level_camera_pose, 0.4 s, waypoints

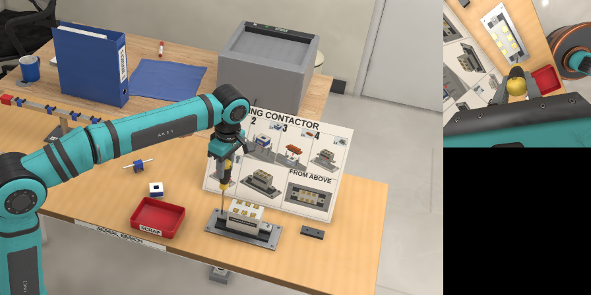R 65 1013 1151, 0 100 -1, -58 0 -81, 31. Camera 1230, 4 63 78, 100 -6 0
R516753538500600499442500419031

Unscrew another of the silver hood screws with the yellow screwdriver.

R516753538500600500401500512022
